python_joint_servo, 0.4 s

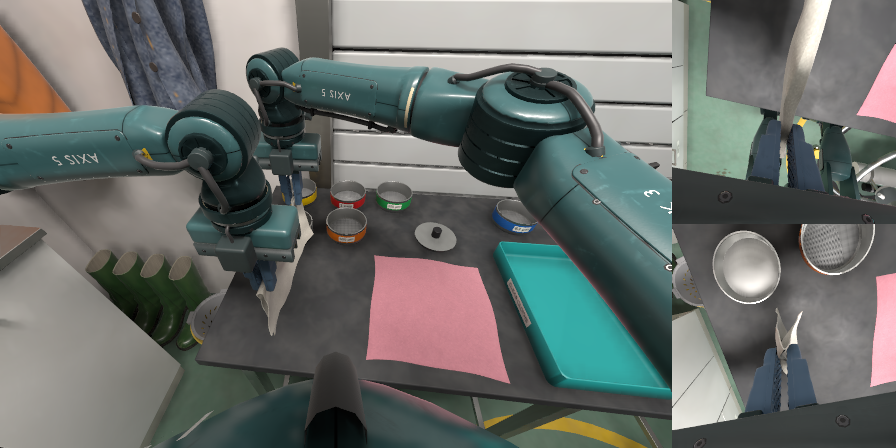R joints 101 -8 -97 53 -77 90 -114, 516 82 184, 1 -1 -100, -9 -100 1, 8. L joints 97 37 -85 127 -80 94 -95, 325 101 185, 0 0 -100, -10 -100 0, 9. Torso joints 398. Base. Head 0 43. Camera 112 0 492, 73 0 -68, 0 -100 0
right.servo_j([1.758, -0.135, -1.688, 0.929, -1.346, 1.574, -1.997])
right.gripper.move(0.008)
left.servo_j([1.691, 0.645, -1.475, 2.209, -1.389, 1.648, -1.665])
left.gripper.move(0.009)
torso.move(0.398)
base.move(0.000, 0.000, 0.000)
head.move(0.000, 0.752)

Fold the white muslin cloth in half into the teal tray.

right.servo_j([1.756, -0.128, -1.688, 0.933, -1.347, 1.571, -2.001])
right.gripper.move(0.005)
left.servo_j([1.690, 0.636, -1.478, 2.201, -1.391, 1.649, -1.664])
left.gripper.move(0.004)
base.move(0.004, -0.006, -0.026)
head.move(-0.002, 0.750)
